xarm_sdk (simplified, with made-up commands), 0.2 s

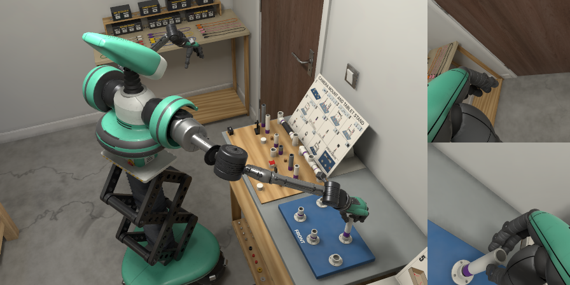R 208 -849 151, 3 -2 -100, 82 -57 3, 13, tips 15 32 124, 24 61 125, 6 60 125, -11 43 56, -22 42 51. L 533 157 308, 0 0 -100, -100 0 0, 96, tips 15 12 123, 21 -106 124, 4 -106 125, -13 -107 122, -28 -104 102. Base. Camera -707 -1075 1298, 55 51 -66, 63 -77 -7
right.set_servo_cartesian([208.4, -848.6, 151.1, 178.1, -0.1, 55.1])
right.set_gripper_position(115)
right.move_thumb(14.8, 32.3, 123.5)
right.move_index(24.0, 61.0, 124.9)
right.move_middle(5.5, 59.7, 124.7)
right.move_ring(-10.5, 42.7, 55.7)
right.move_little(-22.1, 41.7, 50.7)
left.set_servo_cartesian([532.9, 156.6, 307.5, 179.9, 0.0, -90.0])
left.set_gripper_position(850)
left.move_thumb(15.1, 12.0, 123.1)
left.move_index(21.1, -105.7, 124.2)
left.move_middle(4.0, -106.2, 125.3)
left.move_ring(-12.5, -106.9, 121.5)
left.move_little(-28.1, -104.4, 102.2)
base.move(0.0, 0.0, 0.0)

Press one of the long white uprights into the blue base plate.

right.set_servo_cartesian([208.5, -848.7, 146.7, 178.1, 0.0, 55.1])
right.set_gripper_position(0)
right.move_thumb(15.7, 45.3, 119.5)
right.move_index(22.3, 53.2, 122.1)
right.move_middle(5.5, 53.6, 122.0)
right.move_ring(-10.7, 42.6, 55.9)
right.move_little(-21.6, 41.7, 50.7)
left.set_servo_cartesian([533.0, 156.6, 307.5, 179.9, -0.1, -90.0])
